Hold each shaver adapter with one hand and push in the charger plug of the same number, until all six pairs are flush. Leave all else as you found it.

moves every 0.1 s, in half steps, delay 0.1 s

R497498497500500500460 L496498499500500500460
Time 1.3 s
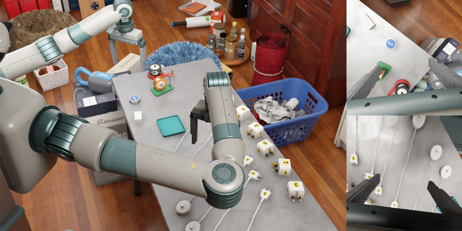C540 R525752506500600500411500546128e521699422 L446749629500600500411500546128e370714607

R499498504500504500460 L503498494500500497460
R501500513500510500460 L510498487499500493460e503500500
R507504533500526500460e512566550 L527498470496498487460e496498501
R514510554500542500461e515572572 L547500454493498479460e491498506
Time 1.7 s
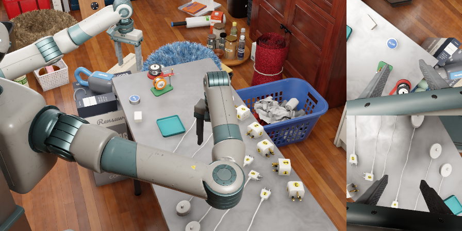C540 R525752507500600500413500549071e521702424 L447749628502600500411502546065e370714607

R521514575500558500500e519566593 L567500434490496470487e487498507
R524516592499568499500e519550605 L582500418487496462500e490512504
R526516601499576499500e519530608 L590500408485496459500e497532494
R528516605500580497500e516512605 L592498403485496456500
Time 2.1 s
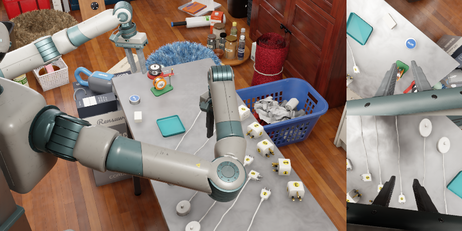C540 R529755521499600500435500576047e524712437 L459750617519598495412520543037e368714608

R528518605500580497500e514500602 L594498404485496456500
R531518605501580499500e511490599 L594496404485496456500
R529518606501580499500e505498602 L592496406483496457500
R531518605503582497500e501498600 L592494406483496457500
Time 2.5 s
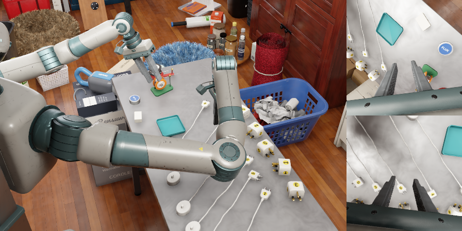C540 R534758539499600499477501597047e527713456 L476750601543589488419545539037e369723605

R528520605503582497500e495504603 L592494406485498456500
R531520605503582497500e491504607 L592494406485498456500
R529526601501578499500e484514606 L588492410485498459500
R526536595501572499500 L582492416485496462500
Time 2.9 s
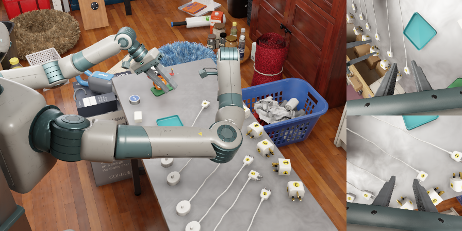C540 R539762557499600499526501597047e526713473 L493749585564574481433567532037e372735597

R518548572501556499500 L570492428487498465500
R511560545501536496500 L557494438490498470500
R504556518 L541494454492498477500
R501546504 L527494468494498486500
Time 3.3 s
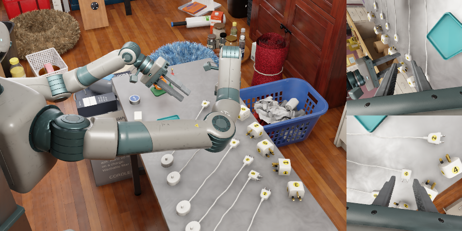C540 R543770569499600499554501584047e523716488 L505749573577559477447580526037e376745588

R499526499 L514496480497500492500
L504496493499500496500
L499498499
L497498500
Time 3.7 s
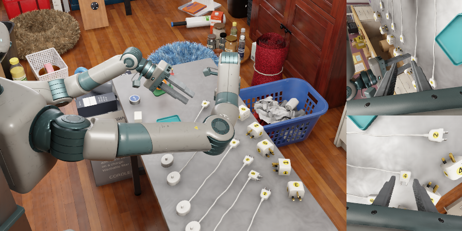C540 R543775570500600500555500583047e522719488 L508748570580555476450583524037e377748585

hold
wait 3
R496496499 L494496497
R496494499
hold
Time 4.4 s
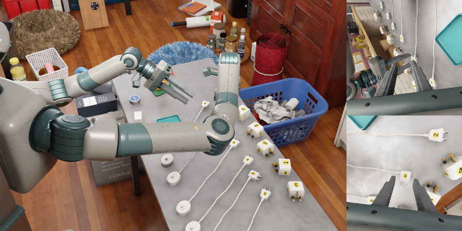C540 R543775570500600500555500583047e522720488 L508748570580554476451584524037e377749585

R496496499
hold
hold
R499502499 L497496500
R499510499500502500500
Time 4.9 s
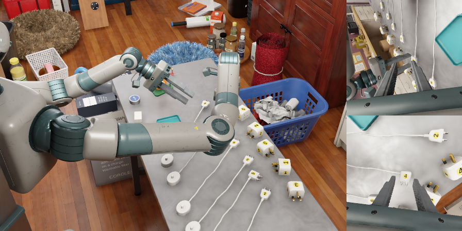C540 R543775570500600500555500583047e522719487 L508748569580555476451584524037e377749585

R500520497
R500526497
R501524499
R500520500
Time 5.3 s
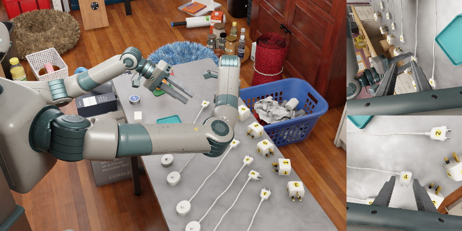C540 R543779569500600500556500583047e522721487 L508748569580554476451584524037e377749585

R497514500
R496508499
hold
hold
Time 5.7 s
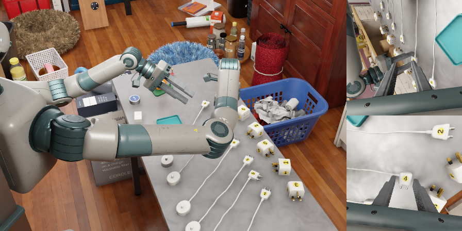C540 R543782569500600500556500583047e521722487 L508748570580554476451584524037e377749585

hold
R497498500501500501472
hold
hold
hold
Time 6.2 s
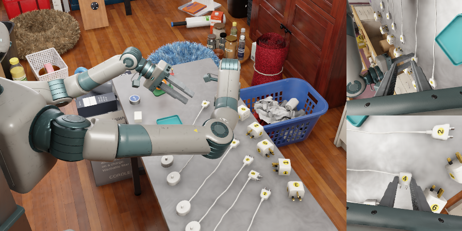C540 R543782569500600500556500583031e521722487 L508748569580554476451584524037e377749585

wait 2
R497486497
R494468494
R489436491501500501500
R479412487503496506500
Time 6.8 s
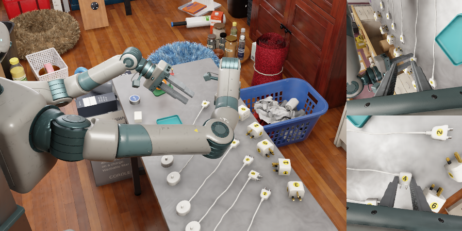C540 R543779569500600501556500583031e522722487 L508748570580555476450584524037e377749585

R449402488513486524500e511472477
R421406488522476543500e511480463
R405426492531470554500
R405444495535470555500
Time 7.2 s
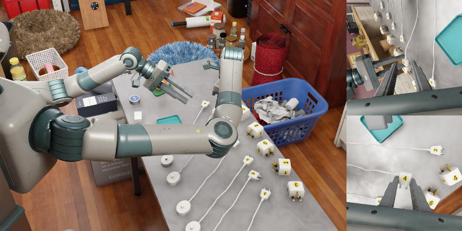C540 R534764567485598508548500588031e524717482 L508748569580554476451584524037e377749585

R417462498534474548500
R431470498528480540500
R449478500522486528500
R466484500515492518500
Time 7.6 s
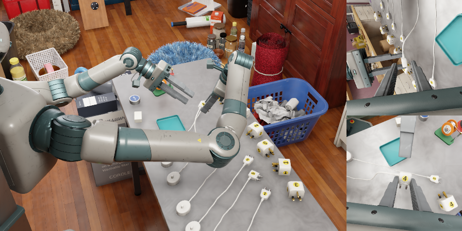C540 R522758567459589520536495593031e524720475 L508748569580555476451584524037e377749585

hold
hold
hold
hold
L507504496
